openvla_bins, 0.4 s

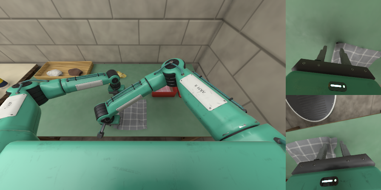R -188 194 626, -1 54 84, -100 -1 0, 44. L -184 21 751, 1 64 77, 100 -1 0, 44. Base. Head 0 54. Camera 665, 0 -58 -81

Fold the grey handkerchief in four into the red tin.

148 121 119 128 128 128 102 148 121 119 128 128 128 103 128 128 128 128 128
